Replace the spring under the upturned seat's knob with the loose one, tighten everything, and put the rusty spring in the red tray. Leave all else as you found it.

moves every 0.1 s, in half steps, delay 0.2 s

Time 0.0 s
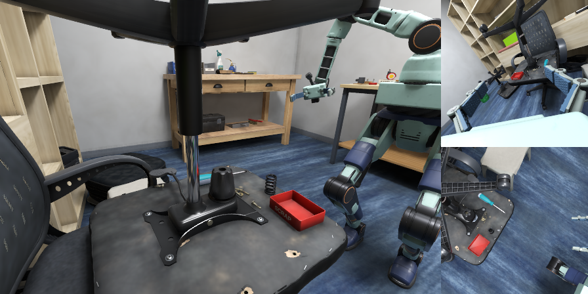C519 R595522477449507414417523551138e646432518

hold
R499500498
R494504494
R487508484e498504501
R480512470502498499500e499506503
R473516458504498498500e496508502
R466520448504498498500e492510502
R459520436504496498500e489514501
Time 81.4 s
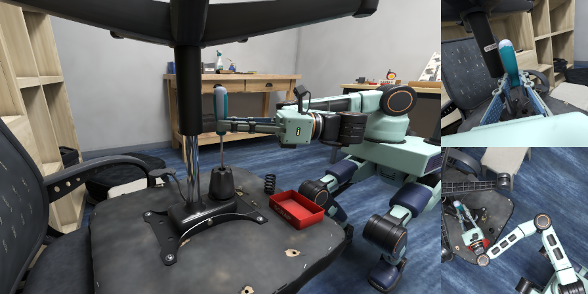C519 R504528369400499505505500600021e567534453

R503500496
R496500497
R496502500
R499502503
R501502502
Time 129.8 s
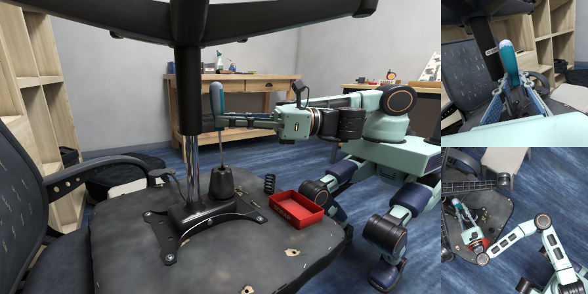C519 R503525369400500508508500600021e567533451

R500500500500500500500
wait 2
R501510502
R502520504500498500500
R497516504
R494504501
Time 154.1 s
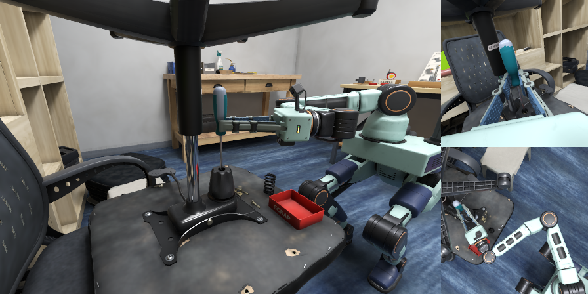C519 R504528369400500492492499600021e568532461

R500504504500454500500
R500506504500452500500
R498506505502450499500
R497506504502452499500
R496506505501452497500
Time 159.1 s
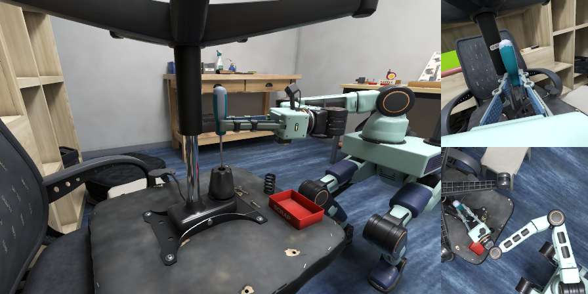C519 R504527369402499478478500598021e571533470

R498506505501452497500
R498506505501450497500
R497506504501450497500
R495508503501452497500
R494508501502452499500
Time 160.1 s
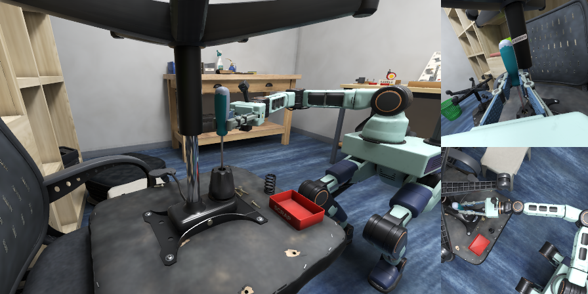C519 R503527371458500409409500542021e590526503

R492508497500456500500
R492508497501462502500
R494506497501468502500
R496502497501482502500
R496496497501498502500
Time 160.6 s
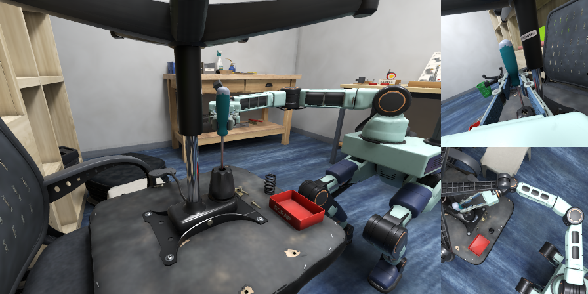C519 R502527371498499400400501502021e579524489

R499492498499520503500e520504537
R500490500498538501500e545510571
R504492503496550502500
R505498502496556502500
R507498501496558502500
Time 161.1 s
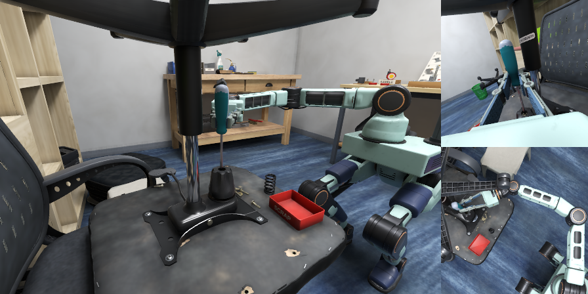C519 R501526371483500401401500517021e581524492

R508498498498560501500
R507496496498564501500
R505496497498564501500
R503498496500562500500e456516442
R501498493500562500500
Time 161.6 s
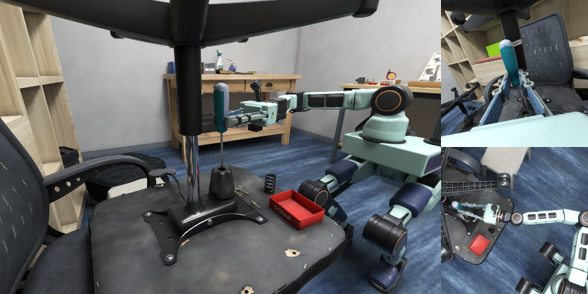C519 R504525371432498427427500568021e590529503

R501496493500562500500
R499496494500562500500
R500496491500560500500
R498498492499552498500
R499498494499538498500
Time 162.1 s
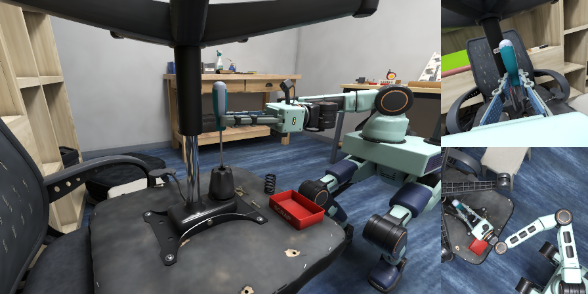C519 R504525370403499476476500597021e574533479

R499498494500520500500
hold
hold
hold
hold
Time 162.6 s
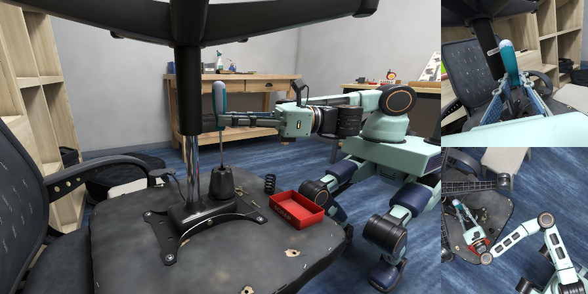C519 R504525369400500499499500600021e568532457

R503510501500498500500
R504520503500496500500
R498516501
R493504499
R499504498
R504500498
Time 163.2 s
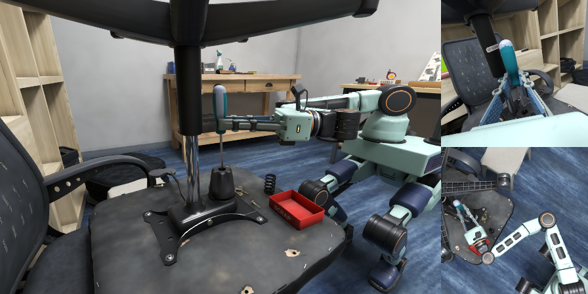C519 R504527369400499497497500600021e568534459

R501500497
R494500497499498498500
R496502500499488498500
R501502502498478501500
R503504505499466503500
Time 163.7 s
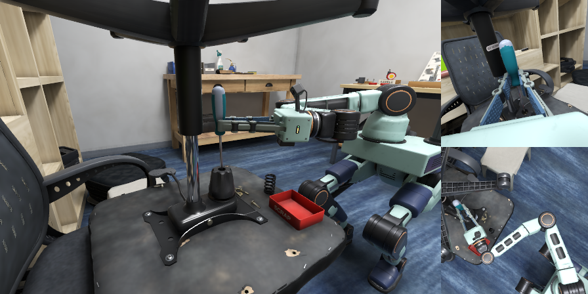C519 R504527369400501497497500600021e568534459

R502504504501456502500
R500504504502454499500
R500504504502452499500
R500506504502452499500
R498506505501452497500
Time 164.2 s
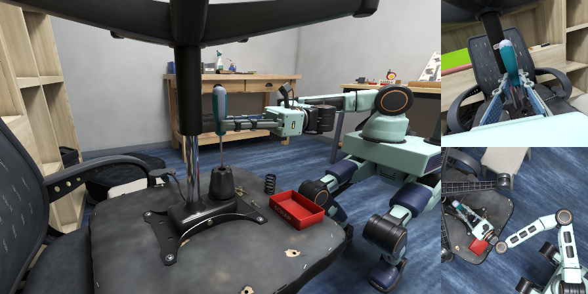C519 R504527369406499465465500594021e576533482

R496506505501452497500
R495508503501452497500
R495508503502452499500
R494508501502452499500
R492508502502452499500
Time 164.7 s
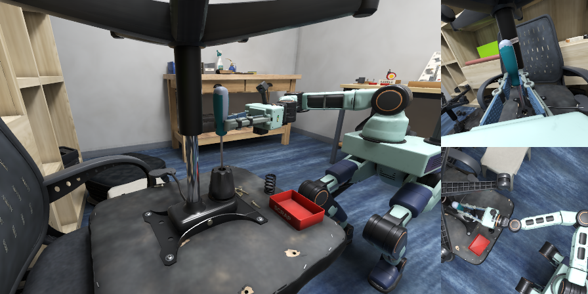C519 R503527370431499427427500569021e589529501

R492508502502454499500
R491508500502454499500
R493508499502456499500
R493508499502462499500
R495506498503468501500e468500452
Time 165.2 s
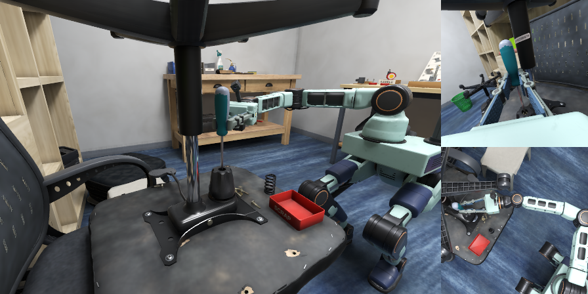C519 R502527371471499404404500529021e587525499

R496502497503482501500
R496496497500498500500
R499492498500518500500
R500490500498536501500
R502494499497550504500
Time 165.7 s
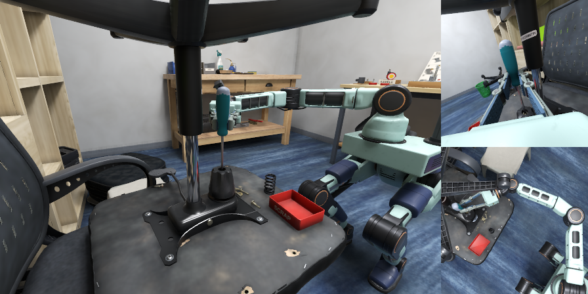C519 R502527371493500400400500507021e580524490

R506498499496556502500
R508496498498560501500
R506496499498562501500
R505498497498564501500e483524477
R504498498498562501500
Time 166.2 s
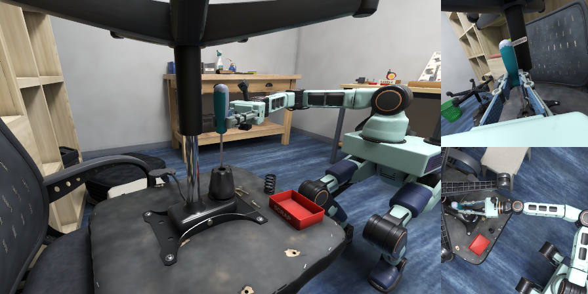C519 R503525371449499414414500551021e590526503

R502496495498562501500
R501496493500566500500
R501496493500566500500
R499496494500564500500
R498496492499558498500
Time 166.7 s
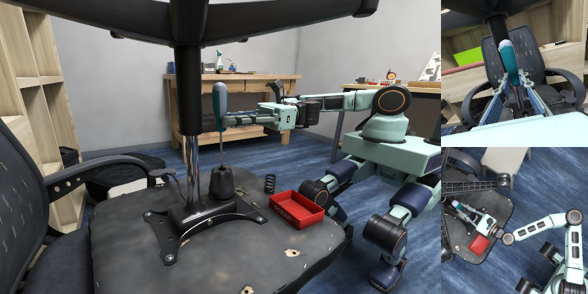C519 R504525370409499458458500591021e579532487

R500496491499552498500
R499498494500538500500
R497498495500518500500
R498498496
hold
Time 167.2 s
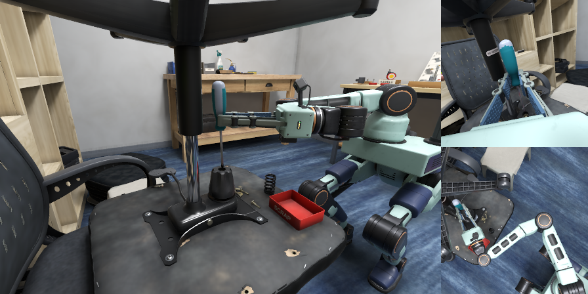C519 R504525369400500506506500600021e567532452

hold
hold
R501510502500498500500
R504520503500496500500
R498516501
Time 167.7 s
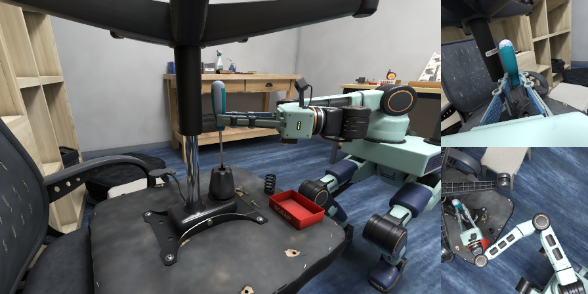C519 R504525368400500508508500600021e567532451

R493506499
R497504499
R505500497
R501500497
R495500498500498500500
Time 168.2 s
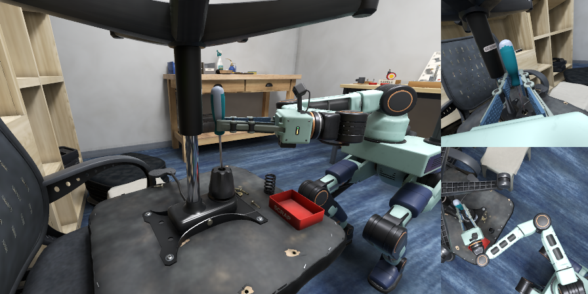C519 R504527369400500506506500600021e567533452

R496500500500492500500
R499502503499484503500
R500502504499474503500
R499502503501468502500
R499502503500464500500
